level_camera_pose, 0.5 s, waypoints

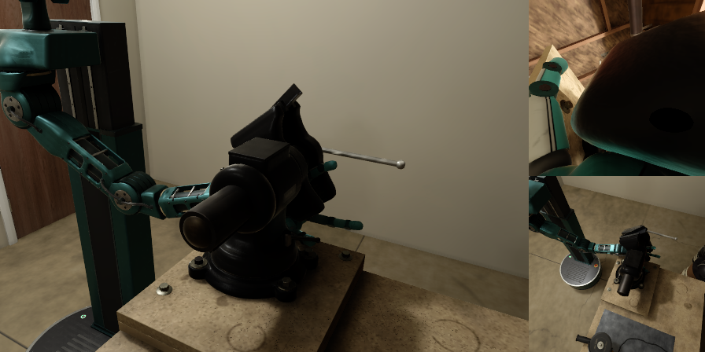R 146 344 671, 70 -34 -63, -67 -62 -40, 148, tips 0 -84 152, 73 42 152, -79 46 149. Camera 1372, 1 38 92, 100 -3 0
R536586418570466437433438460148t500500500i500500500m500500500

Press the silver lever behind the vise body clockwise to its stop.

R537585417571465439434436460140m522487508
